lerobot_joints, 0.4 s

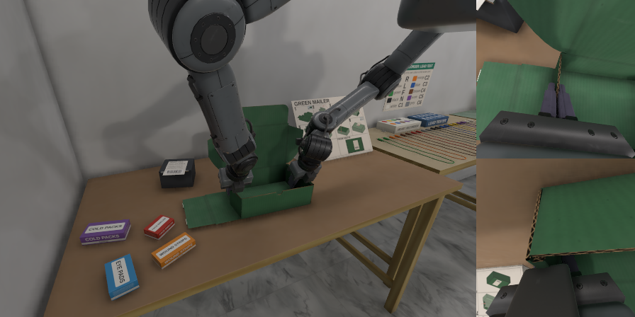R joints 31 -3 -96 68 -35 -82 -36, 319 69 31, 46 -22 -86, 32 95 -7, 24. L joints 37 59 -100 95 5 -23 -106, 408 297 47, 52 -21 -83, -38 -93 0, 7. Torso joints 619. Base. Camera -126 685 461, 72 -56 -41, -62 -78 -1
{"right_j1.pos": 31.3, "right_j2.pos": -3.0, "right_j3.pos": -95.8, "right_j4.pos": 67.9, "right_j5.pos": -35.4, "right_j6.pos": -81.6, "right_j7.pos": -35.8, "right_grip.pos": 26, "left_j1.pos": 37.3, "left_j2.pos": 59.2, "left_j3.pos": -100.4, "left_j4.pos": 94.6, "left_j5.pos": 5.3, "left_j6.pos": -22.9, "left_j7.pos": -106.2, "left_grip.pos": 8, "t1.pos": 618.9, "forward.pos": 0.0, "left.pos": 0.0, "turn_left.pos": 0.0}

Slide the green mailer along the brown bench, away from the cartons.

{"right_j1.pos": 33.0, "right_j2.pos": -4.2, "right_j3.pos": -101.6, "right_j4.pos": 67.5, "right_j5.pos": -31.5, "right_j6.pos": -83.2, "right_j7.pos": -32.6, "right_grip.pos": 0, "left_j1.pos": 37.2, "left_j2.pos": 58.9, "left_j3.pos": -100.5, "left_j4.pos": 94.2, "left_j5.pos": 5.5, "left_j6.pos": -22.6, "left_j7.pos": -106.6, "left_grip.pos": 24, "t1.pos": 617.8, "forward.pos": 0.0, "left.pos": 0.1, "turn_left.pos": 0.0}
